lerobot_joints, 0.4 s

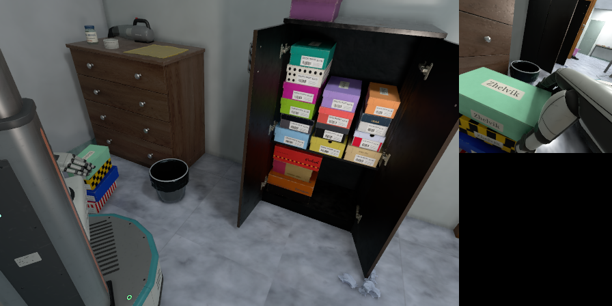R joints -17 77 68 -77 91 150, 654 -45 300, 21 -42 -88, -52 -81 26, 132, tips 22 -15 175, 30 147 177, 5 130 178, -18 128 173, -40 149 144. Torso joints 176. Base. Camera -776 -241 1227, 73 -40 -55, -46 -89 4
{"j1.pos": -16.8, "j2.pos": 77.3, "j3.pos": 68.4, "j4.pos": -77.1, "j5.pos": 90.7, "j6.pos": 149.7, "grip.pos": 97, "thumb_x.pos": 21.9, "thumb_y.pos": -15.3, "thumb_z.pos": 174.8, "index_x.pos": 30.0, "index_y.pos": 147.0, "index_z.pos": 177.4, "middle_x.pos": 5.4, "middle_y.pos": 129.8, "middle_z.pos": 178.1, "ring_x.pos": -17.5, "ring_y.pos": 128.1, "ring_z.pos": 172.6, "little_x.pos": -40.0, "little_y.pos": 149.1, "little_z.pos": 144.2, "t1.pos": 176.1, "forward.pos": 0.0, "left.pos": 0.0, "turn_left.pos": 0.0}

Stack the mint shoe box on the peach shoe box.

{"j1.pos": -16.8, "j2.pos": 77.3, "j3.pos": 68.5, "j4.pos": -77.0, "j5.pos": 90.3, "j6.pos": 149.9, "grip.pos": 81, "thumb_x.pos": 22.8, "thumb_y.pos": 34.6, "thumb_z.pos": 179.3, "index_x.pos": 29.3, "index_y.pos": 120.2, "index_z.pos": 183.0, "middle_x.pos": 6.5, "middle_y.pos": 115.7, "middle_z.pos": 177.2, "ring_x.pos": -17.5, "ring_y.pos": 128.4, "ring_z.pos": 172.6, "little_x.pos": -40.0, "little_y.pos": 148.1, "little_z.pos": 145.2, "t1.pos": 176.1, "forward.pos": -0.1, "left.pos": -0.1, "turn_left.pos": 0.0}
